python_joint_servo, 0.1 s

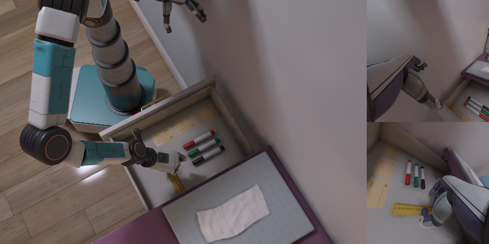R joints -16 63 -39 89 -35 -12 96, 283 -408 665, 4 -2 -100, 99 14 4, 22, tips 16 19 106, 17 76 105, 6 36 87, -9 31 78, -18 32 70. L joints 2 30 -67 144 140 75 -90, 296 -33 976, 39 -51 -77, -92 -22 -32, 93, tips 15 10 122, 21 -103 119, 4 -105 123, -13 -106 119, -28 -102 98. Torso joints 486. Camera 371 -744 2108, -4 32 -95, 99 11 0
right.servo_j([-0.288, 1.102, -0.676, 1.562, -0.613, -0.213, 1.676])
right.gripper.move(0.022)
right.move_thumb(0.016, 0.019, 0.106)
right.move_index(0.017, 0.076, 0.105)
right.move_middle(0.006, 0.036, 0.087)
right.move_ring(-0.009, 0.031, 0.078)
right.move_little(-0.018, 0.032, 0.070)
left.servo_j([0.029, 0.518, -1.166, 2.509, 2.447, 1.309, -1.572])
left.gripper.move(0.093)
left.move_thumb(0.015, 0.010, 0.122)
left.move_index(0.021, -0.103, 0.119)
left.move_middle(0.004, -0.105, 0.123)
left.move_ring(-0.013, -0.106, 0.119)
left.move_little(-0.028, -0.102, 0.098)
torso.move(0.486)

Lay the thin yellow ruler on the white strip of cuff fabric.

right.servo_j([-0.269, 1.036, -0.591, 1.402, -0.739, 0.033, 1.612])
right.gripper.move(0.021)
right.move_index(0.017, 0.077, 0.105)
right.move_ring(-0.009, 0.032, 0.078)
right.move_little(-0.018, 0.032, 0.071)
